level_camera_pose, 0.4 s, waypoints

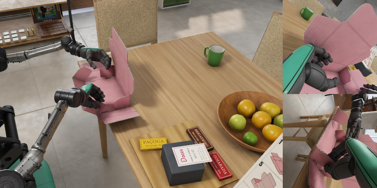R -152 773 823, 61 76 23, -35 0 94, 0, tips 16 38 123, 21 53 126, 4 51 124, -12 47 122, -28 49 109. L -159 727 1032, 38 18 -91, -92 2 -38, 42, tips 15 -18 125, 21 -75 126, 4 -75 125, -13 -76 121, -25 -80 109. Base. Camera 1591, 2 65 76, 100 -3 0
R462693456561576523465500594000t500500500i500500500m500500500r500500500l500500500 L460682508538518409408502462042t500500500i500500500m500500500r500500500l500500500 B500500500

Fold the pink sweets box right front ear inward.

R466695458539591515465500594000t501511496i499490496m500499499 L460683508537517409407501462042l494499500
